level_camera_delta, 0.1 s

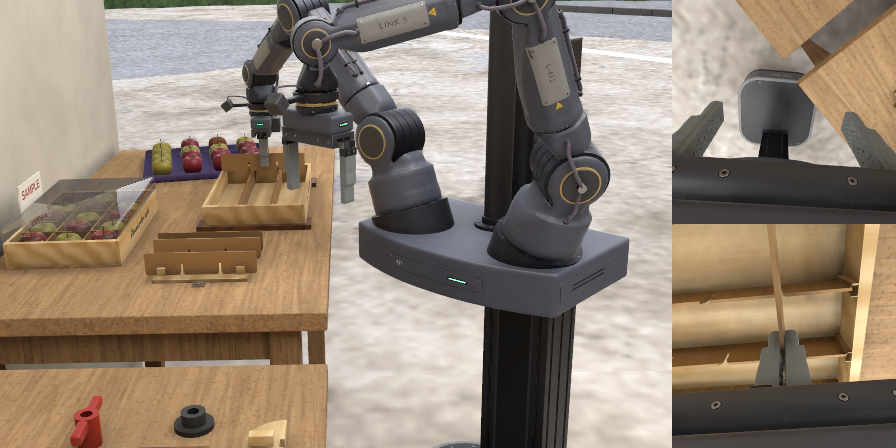R -193 496 2058, 0 100 0, 1 0 100, 2. L -34 345 1246, 0 100 0, -71 0 71, 110. Base. Camera 578, -1 31 95, 100 3 0

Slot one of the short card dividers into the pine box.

R502501500500500500498 L500500500500500500500 B500500500
